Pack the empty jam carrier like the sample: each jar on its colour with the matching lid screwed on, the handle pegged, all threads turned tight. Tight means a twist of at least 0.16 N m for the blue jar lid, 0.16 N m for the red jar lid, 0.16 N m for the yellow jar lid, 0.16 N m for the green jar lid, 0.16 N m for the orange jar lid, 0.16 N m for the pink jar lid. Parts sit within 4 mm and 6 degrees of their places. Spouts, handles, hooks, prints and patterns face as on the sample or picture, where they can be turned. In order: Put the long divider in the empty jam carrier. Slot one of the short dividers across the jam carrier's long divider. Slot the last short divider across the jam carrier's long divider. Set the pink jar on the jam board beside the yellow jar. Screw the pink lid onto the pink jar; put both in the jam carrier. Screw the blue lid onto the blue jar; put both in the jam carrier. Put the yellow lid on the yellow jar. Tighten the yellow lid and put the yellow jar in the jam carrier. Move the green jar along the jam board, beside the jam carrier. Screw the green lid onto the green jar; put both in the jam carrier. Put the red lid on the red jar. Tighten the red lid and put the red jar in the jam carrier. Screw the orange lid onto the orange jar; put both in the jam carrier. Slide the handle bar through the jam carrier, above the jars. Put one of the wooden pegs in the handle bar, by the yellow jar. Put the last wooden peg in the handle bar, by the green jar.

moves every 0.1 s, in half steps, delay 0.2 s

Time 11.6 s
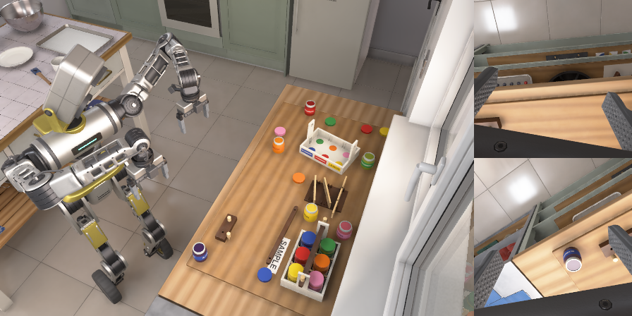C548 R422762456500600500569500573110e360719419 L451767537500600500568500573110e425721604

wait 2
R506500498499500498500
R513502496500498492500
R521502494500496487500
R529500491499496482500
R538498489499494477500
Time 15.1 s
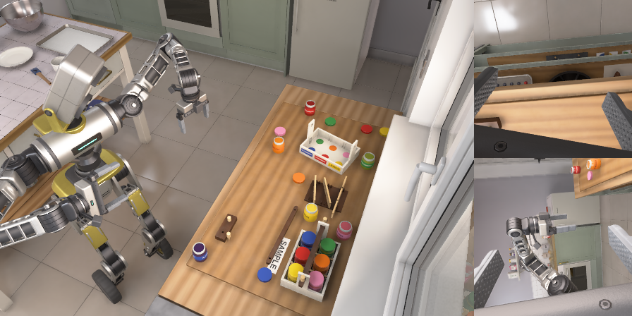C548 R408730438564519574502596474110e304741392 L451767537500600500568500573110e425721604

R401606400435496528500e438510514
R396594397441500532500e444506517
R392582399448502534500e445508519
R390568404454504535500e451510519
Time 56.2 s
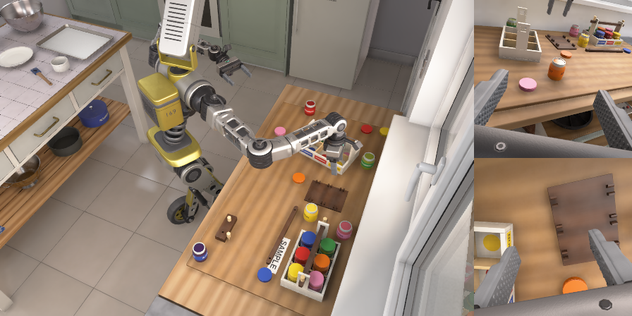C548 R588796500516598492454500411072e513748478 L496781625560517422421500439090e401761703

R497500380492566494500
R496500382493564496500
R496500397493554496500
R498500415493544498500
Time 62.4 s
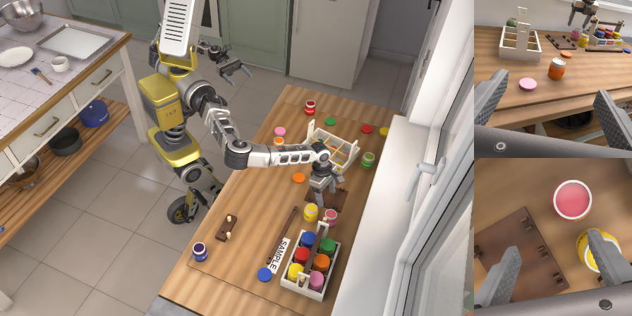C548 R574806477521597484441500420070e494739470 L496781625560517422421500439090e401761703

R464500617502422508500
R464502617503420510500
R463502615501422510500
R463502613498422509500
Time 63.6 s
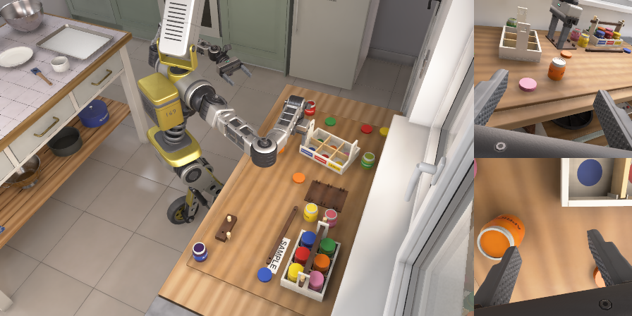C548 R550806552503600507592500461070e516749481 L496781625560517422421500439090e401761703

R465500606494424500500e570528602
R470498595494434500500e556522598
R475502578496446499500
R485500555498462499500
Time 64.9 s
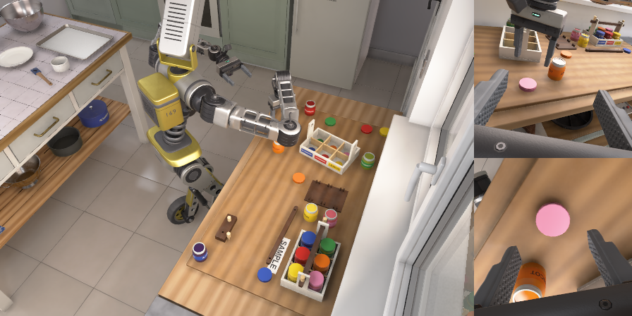C548 R539808587500600500590500543070e539760515 L496781625560517422421500439090e401761703

R500564500
R498550501
R500532500
R500520500
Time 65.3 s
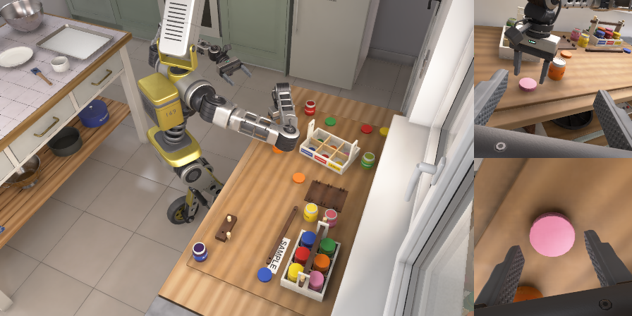C548 R539823586500600500590500543064e538766514 L496781625560517422421500439090e401761703

R500510500
hold
hold
R500498500500500500460
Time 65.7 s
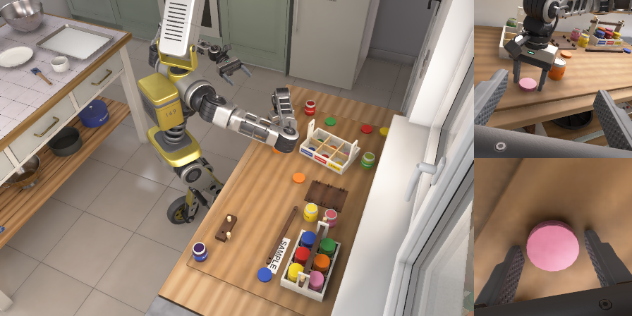C548 R539828586500600500590500543064e538768514 L496781625560517422421500439090e401761703

R500500500500500500460
R500500500500500500460
R500500500500500500490
R500500500500500500490
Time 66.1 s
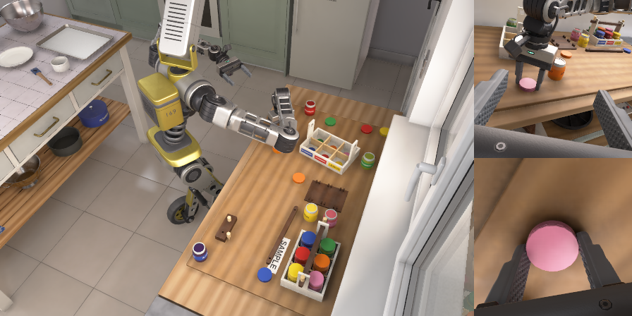C548 R539828586500600500590500543050e538768514 L496781625560517422421500439090e401761703

R500500500500500500490
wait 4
R500478500
R501452496500502500500
R505420482500504500500
R512398463500504500500
R522404433498504501500
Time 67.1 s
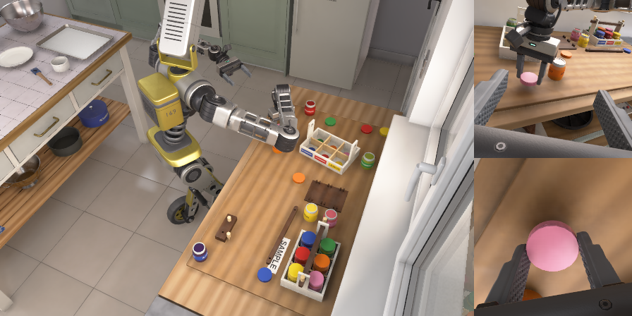C548 R539823586500600500590500543050e538766514 L496781625560517422421500439090e401761703

R530424405498506501500
R535450387500506500500
R537470380500504500500
R538486376498506501500
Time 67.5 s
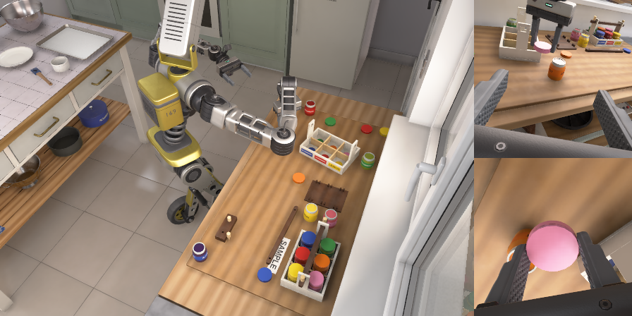C548 R544803572500600500592500539050e533756501 L496781625560517422421500439090e401761703

R538496376498506501500
R540500375500504500500
R540500375500506500500
R539500373500506500500e438484460
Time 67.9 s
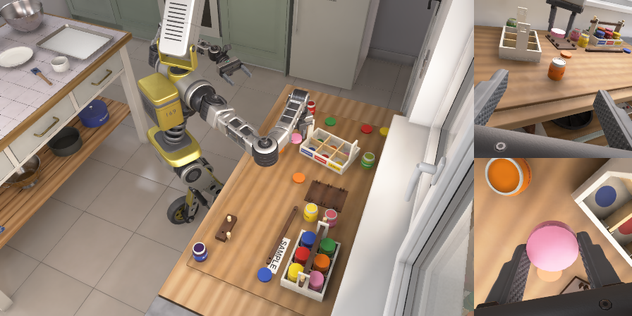C548 R552799545500600500593500536050e517749482 L496781625560517422421500439090e401761703

R539500373500504500500e450490473
R540500375498504501500
R538502374498506501500
R540500375499506498500
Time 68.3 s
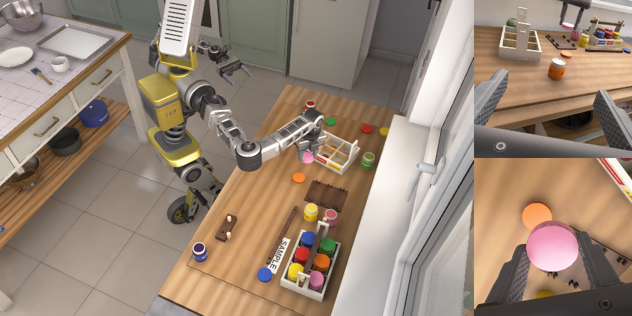C548 R562799514499600501595500531050e503744473 L496781625560517422421500439090e401761703

R540500375499504498500
R540500375498504499500
R539500378498506501500
R535500394
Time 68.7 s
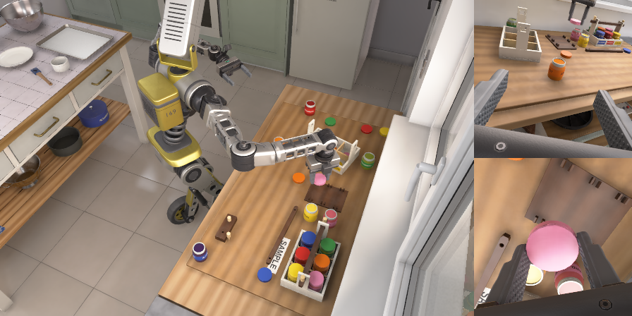C548 R569799490500600501596500528050e499742471 L496781625560517422421500439090e401761703

R530502412498502499500
R522502439498502499500
R514500464
R508500485
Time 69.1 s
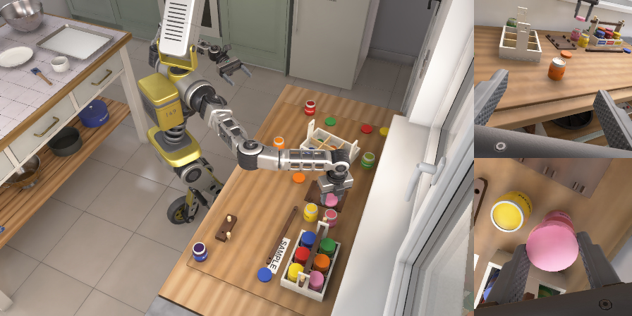C548 R577799464500600501597500524050e505744473 L496781625560517422421500439090e401761703

hold
hold
hold
R501508502500484500500
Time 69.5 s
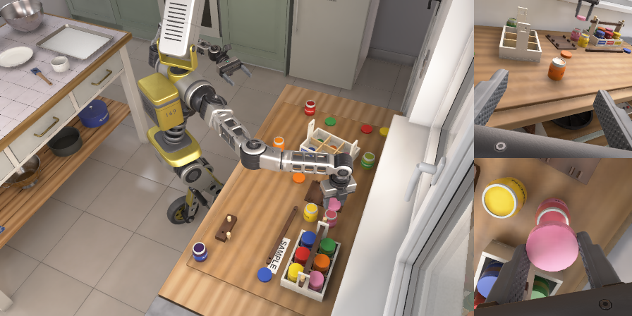C548 R578799460500600500597500524050e507745475 L496781625560517422421500439090e401761703

R501516502500464500500
R501526502500448500500
R502534501500442500500
R501542502500450500500
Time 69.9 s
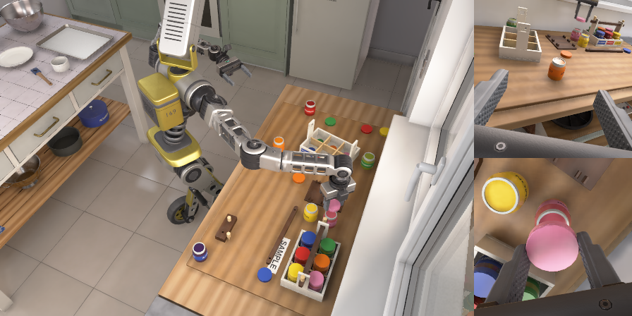C548 R578801461500600500591500541050e507745475 L496781625560517422421500439090e401761703

R501542502500466500500
R500538500500482500500
R500530500
R500522500
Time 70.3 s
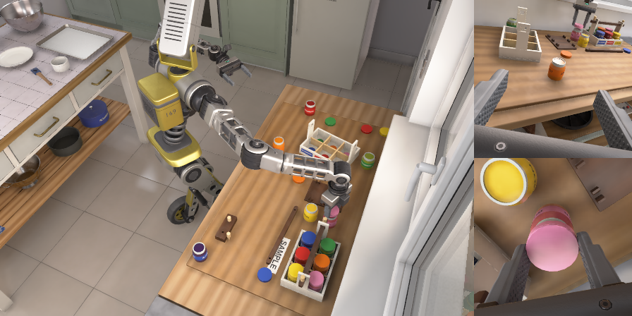C548 R578810461500600500573500568050e508745475 L496781625560517422421500439090e401761703

R500516500
hold
hold
hold
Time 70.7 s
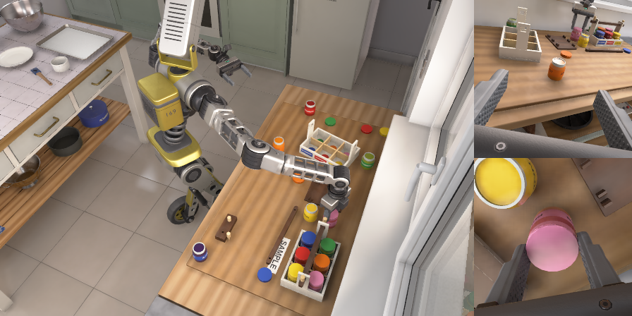C548 R578814461500600500572500569050e509746476 L496781625560517422421500439090e401761703

R501504502501534502500
R500506500500572500500e499506498
R500506500500592500500
R499506498500602500500
R499506498500606500500
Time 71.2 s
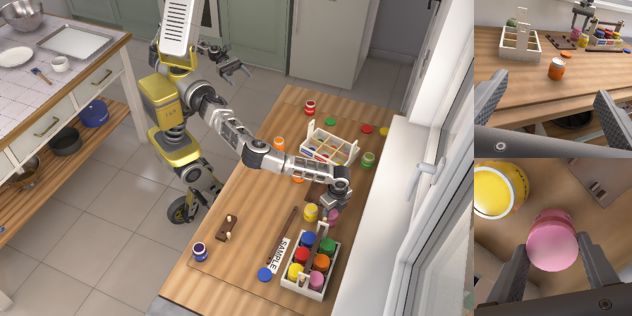C548 R578814461500600500587500548050e509746476 L496781625560517422421500439090e401761703

R499504498500606500500
R499504498500606500500
R498506501500606500500
R498506501500606500500
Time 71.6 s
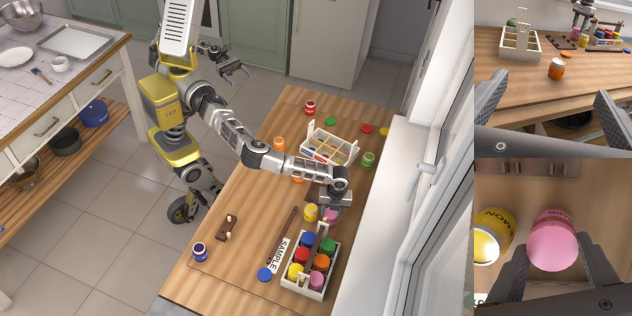C548 R578814461500600501597500474050e509746476 L496781625560517422421500439090e401762703

R498506501501606502500e497506497
R498506501501606502500
R499506502500606500500
R499506502501606502500
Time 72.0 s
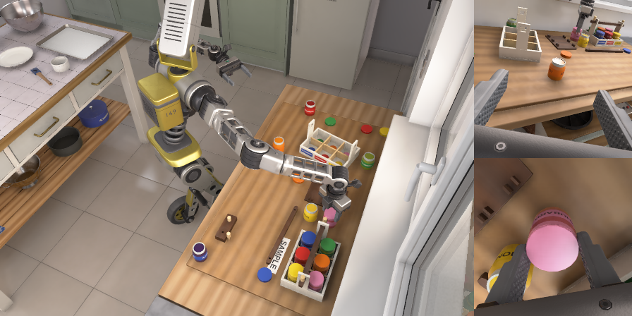C548 R578814461501600500558500418050e508746475 L496781625560517422421500439090e401761703

R499506502501606502500
R501506502501606502500
R501506502501606502500
R501506502500606500500
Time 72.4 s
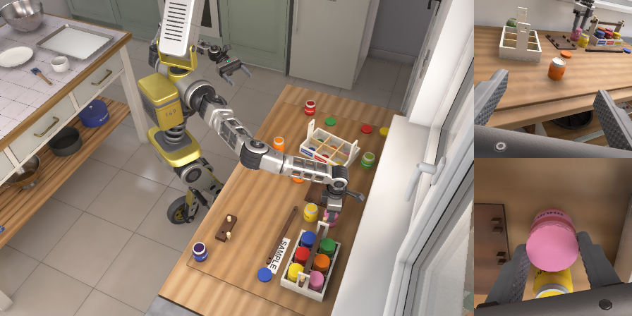C548 R578815461501600500483500401050e508745475 L496781625560517422421500439090e401761703

R501506502500606500500
R501506502501606502500
R501506502501606502500
R501506502500598500500
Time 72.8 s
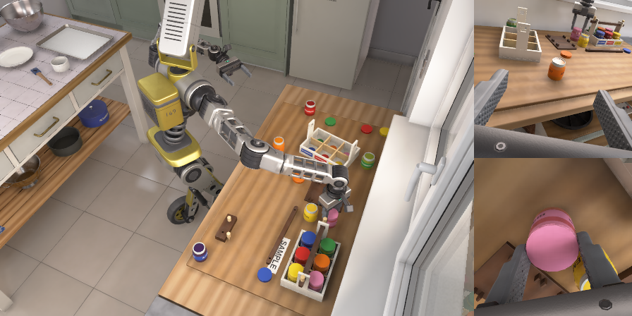C548 R578815462501600500413500451050e508745475 L496781625560517422421500439090e401761703

R501504502500584500500e499506498
R501504502501550502500
R501504502502518501500
hold
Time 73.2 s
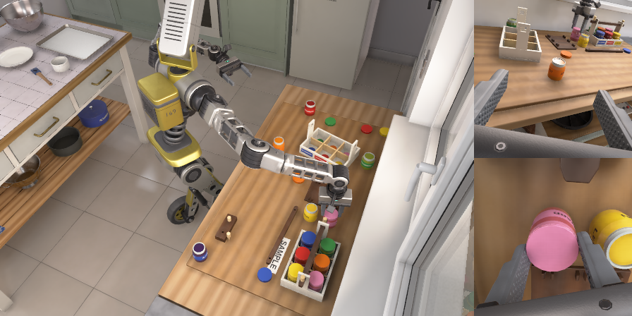C548 R578815461500600499402500520050e508745476 L496781625560517422421500439090e401761703

hold
R501484502
R499460502500500500500
R492422509
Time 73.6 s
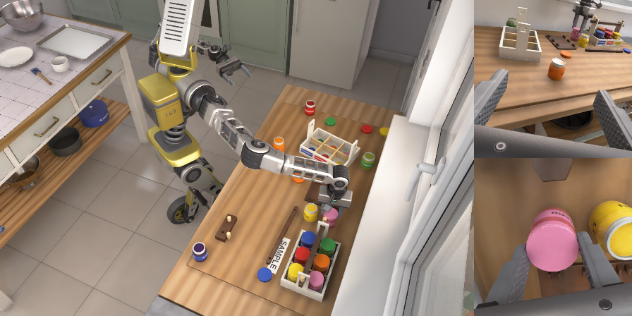C548 R578815462500600500404500528050e509746476 L496781625560517422421500439090e401761703

R485396519500494500500
R480394531500466500500
R476406547500436500500
R474428566500420500500e478494490
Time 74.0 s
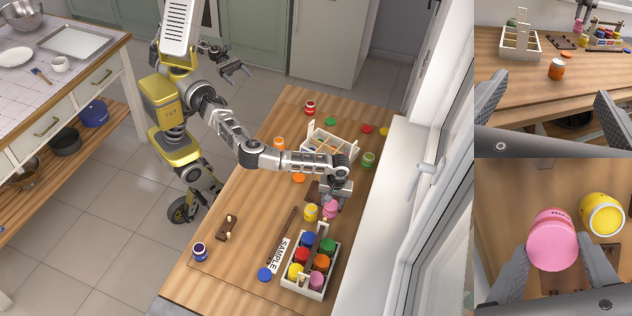C548 R576800464500600500403500526050e505743474 L496781625560517422421500439090e401761703

R472452581500416500500e481500491
R471476592501414502500
R472492600502414501500
R472498602502416501500
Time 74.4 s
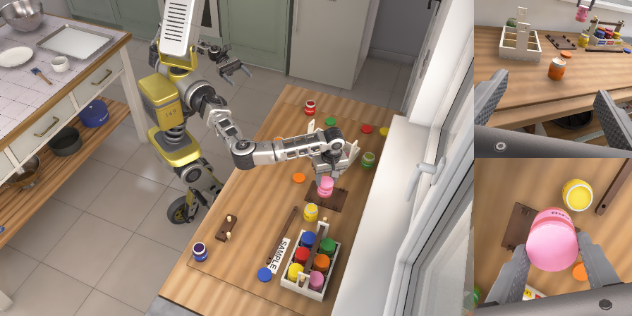C548 R571784477501600499404500471050e500741471 L496781625560517422421500439090e401761703

R472500602502416499500
R475502604500416500500
R476500603501416502500 L502500499
R477500605501414502500 L518500490
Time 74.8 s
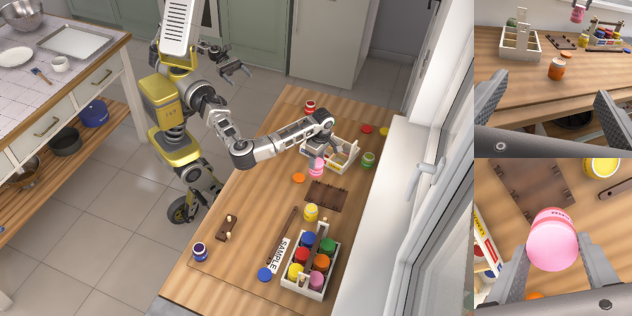C548 R565782497500600499435500424050e499741471 L496781625560517422421500439090e401761703

R479500604502416501500 L539502478
R483500603502416499500 L567506459
R485500603500416500500 L588510445
R487500604500416500500 L597518440
